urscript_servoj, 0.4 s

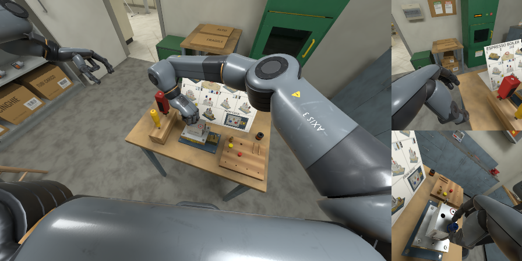R joints 97 6 -99 48 -70 110 -3, 480 69 974, -1 0 -100, -51 -86 0, 11, tips 16 27 123, 25 66 125, 6 43 71, -13 40 63. L joints 104 98 -112 82 151 -54 -19, 577 435 1113, -10 -49 -86, -98 21 0, 61, tips 17 -8 124, 27 -85 125, 6 -86 124, -13 -40 67. Torso joints 690. Base. Head 5 56. Camera 121 8 1433, 56 5 -83, 9 -100 0
servoj([1.6970, 0.1119, -1.7212, 0.8421, -1.2233, 1.9160, -0.0507]) # right
rq_move(226) # right
set_thumb([0.016, 0.027, 0.123]) # right
set_index([0.025, 0.066, 0.125]) # right
set_middle([0.006, 0.043, 0.071]) # right
set_ring([-0.013, 0.040, 0.063]) # right
servoj([1.8191, 1.7066, -1.9578, 1.4359, 2.6405, -0.9470, -0.3325]) # left
rq_move(94) # left
set_thumb([0.017, -0.008, 0.124]) # left
set_index([0.027, -0.085, 0.125]) # left
set_middle([0.006, -0.086, 0.124]) # left
set_ring([-0.013, -0.040, 0.067]) # left
set_torso([0.690])
set_base([0.000, 0.000, 0.0000])
set_head([0.0929, 0.9774])

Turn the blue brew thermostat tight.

servoj([1.8531, 0.2272, -1.7814, 1.2655, -1.5150, 1.6855, -0.6056]) # right
rq_move(224) # right
set_thumb([0.017, 0.027, 0.123]) # right
set_middle([0.006, 0.044, 0.075]) # right
set_ring([-0.013, 0.040, 0.066]) # right
servoj([1.8177, 1.7060, -1.9584, 1.4376, 2.6409, -0.9439, -0.3335]) # left
rq_move(93) # left
set_thumb([0.017, -0.008, 0.123]) # left
set_ring([-0.013, -0.041, 0.066]) # left
set_torso([0.692])
set_base([0.000, 0.000, -0.0003])
